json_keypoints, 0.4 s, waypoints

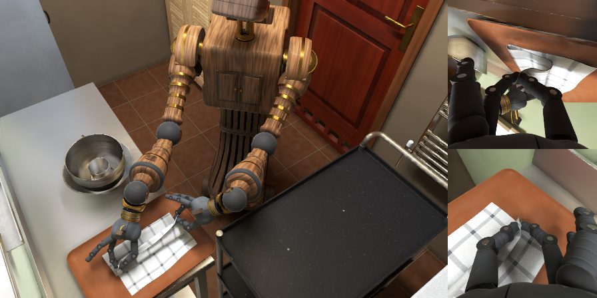R 902 -261 51, 77 -11 -63, 3 -98 21, 0, tips 0 -14 146, 23 88 140, 0 4 148, -23 88 140. L 723 -108 67, 11 -79 -61, 78 45 -44, 0, tips 0 1 142, 23 -85 142, 0 -9 150, -23 -85 143. Camera 1288 154 1180, -62 -12 -77, -19 98 0
{"right": {"points": [810.2, -247.6, 126.4, 902.0, -251.3, 48.6, 902.6, -271.2, 52.8], "thumb": [0.0, -14.5, 145.9], "index": [23.0, 87.8, 139.5], "middle": [0.0, 3.6, 147.9], "ring": [-23.0, 87.8, 139.7]}, "left": {"points": [708.9, -13.8, 139.8, 730.4, -103.6, 62.6, 714.9, -112.7, 71.3], "thumb": [0.0, 1.0, 142.3], "index": [23.0, -84.8, 142.5], "middle": [0.0, -9.5, 149.8], "ring": [-23.0, -84.8, 142.5]}}

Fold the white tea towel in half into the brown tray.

{"right": {"points": [837.4, -219.4, 114.0, 929.9, -221.6, 36.9, 930.5, -241.2, 40.9], "thumb": [0.0, -6.7, 143.3], "index": [23.0, 88.4, 139.8], "middle": [0.0, -5.5, 143.9], "ring": [-23.0, 87.8, 139.8]}, "left": {"points": [719.0, 5.8, 127.6, 751.9, -75.6, 45.3, 737.8, -87.2, 53.5], "thumb": [0.0, -18.6, 130.4], "index": [23.0, -84.7, 142.6], "middle": [0.0, 33.0, 119.3], "ring": [-23.0, -84.7, 142.6]}}
